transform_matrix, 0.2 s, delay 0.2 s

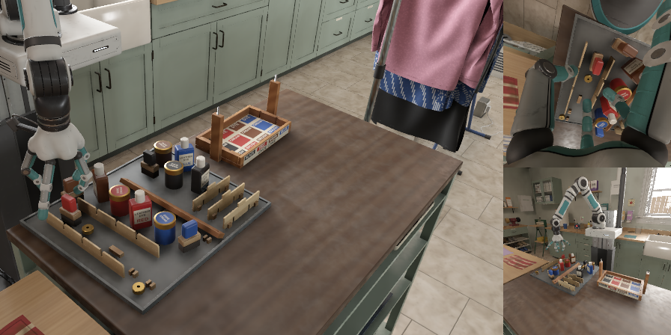R 445 -231 1022, -6 1 -100, 59 80 -3, 58, tips 0 -36 146, 113 -36 129, 22 30 147, -22 30 147, -112 -36 130. Base. Camera 1215 -725 1683, -43 70 -57, 82 57 9
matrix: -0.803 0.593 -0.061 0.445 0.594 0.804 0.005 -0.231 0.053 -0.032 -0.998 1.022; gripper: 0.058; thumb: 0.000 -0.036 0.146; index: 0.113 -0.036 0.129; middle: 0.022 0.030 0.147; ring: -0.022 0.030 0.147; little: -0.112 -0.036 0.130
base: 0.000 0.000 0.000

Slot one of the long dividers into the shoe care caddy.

matrix: -0.992 0.084 -0.089 0.502 0.084 0.996 0.006 -0.248 0.089 -0.002 -0.996 0.966; gripper: 0.023; thumb: 0.000 -0.018 0.147; index: 0.112 -0.036 0.130; middle: 0.011 0.015 0.147; ring: -0.011 0.015 0.147
